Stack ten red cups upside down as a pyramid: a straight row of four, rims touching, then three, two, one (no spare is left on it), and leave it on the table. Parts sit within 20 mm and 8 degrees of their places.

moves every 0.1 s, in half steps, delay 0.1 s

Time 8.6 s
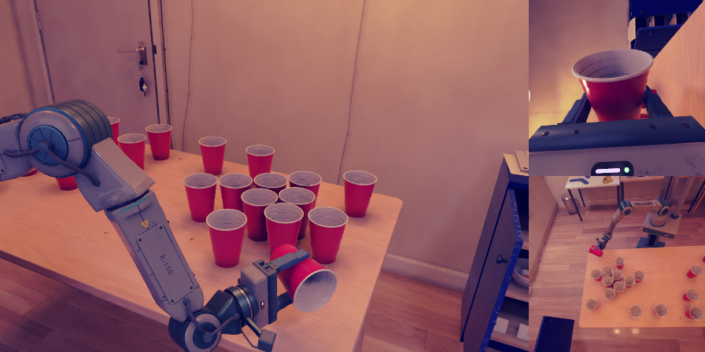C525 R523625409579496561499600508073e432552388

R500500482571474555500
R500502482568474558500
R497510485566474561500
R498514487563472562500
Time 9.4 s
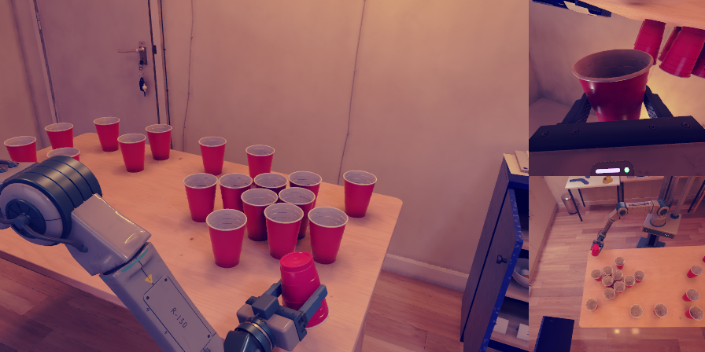C525 R523628404561487578424519562073e432569371

R498518499511496515500
hold
hold
hold
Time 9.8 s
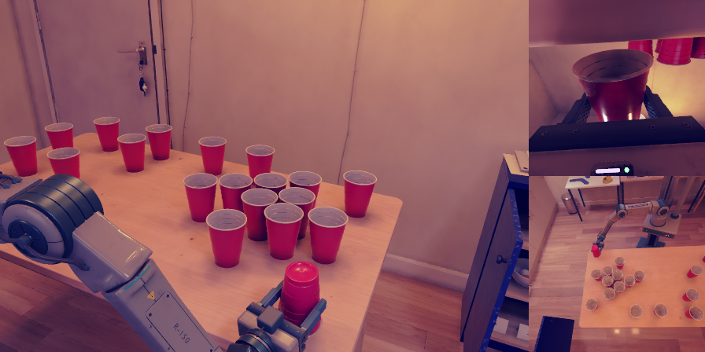C525 R523632403559486579420500560073e432573370

R500502500
R500508500
R500512500
R498512499
R498510499
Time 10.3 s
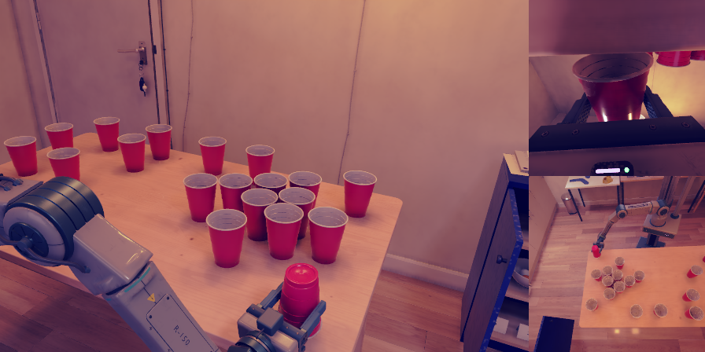C525 R523634403559486579420500560073e433575370

R498510499
R498512499
R498512499
R498512499
